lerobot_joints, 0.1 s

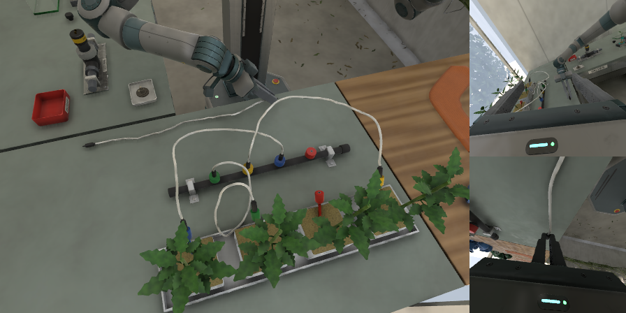R joints 46 58 -58 112 95 -57 -50, 543 -187 47, 10 69 -72, -99 6 -8, 10. L joints 45 26 -16 114 -79 74 -43, 563 40 355, 6 -98 -19, -95 0 -31, 128. Torso joints 733. Camera 1051 -489 676, -47 17 -87, 33 94 1
{"right_j1.pos": 46.1, "right_j2.pos": 58.2, "right_j3.pos": -57.8, "right_j4.pos": 112.0, "right_j5.pos": 95.4, "right_j6.pos": -56.7, "right_j7.pos": -49.8, "right_grip.pos": 7, "left_j1.pos": 45.2, "left_j2.pos": 26.1, "left_j3.pos": -15.8, "left_j4.pos": 114.3, "left_j5.pos": -79.5, "left_j6.pos": 74.3, "left_j7.pos": -43.4, "left_grip.pos": 100, "t1.pos": 732.9}

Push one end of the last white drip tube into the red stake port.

{"right_j1.pos": 48.6, "right_j2.pos": 59.2, "right_j3.pos": -57.4, "right_j4.pos": 116.7, "right_j5.pos": 89.2, "right_j6.pos": -57.3, "right_j7.pos": -51.3, "right_grip.pos": 0, "left_j1.pos": 45.2, "left_j2.pos": 26.1, "left_j3.pos": -15.8, "left_j4.pos": 114.3, "left_j5.pos": -79.5, "left_j6.pos": 74.3, "left_j7.pos": -43.4, "left_grip.pos": 100, "t1.pos": 732.9}
